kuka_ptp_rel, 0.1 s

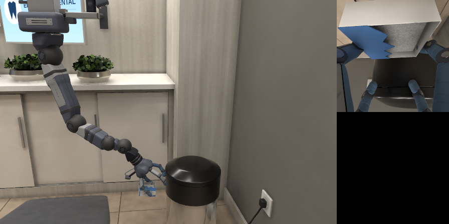R joints 29 14 65 -20 -41 -51, 484 -168 339, 62 -5 -79, 61 66 44, 106, tips 0 -67 146, 63 2 146, 3 55 147, -59 0 147. Torso joints 14. Base. Camera 405 -1254 1012, 11 95 -27, 99 -12 1

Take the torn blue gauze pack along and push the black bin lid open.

PTP_REL {A1 0.22, A2 -0.77, A3 1.84, A4 -0.50, A5 0.45, A6 0.54}
GRIP(108.8)
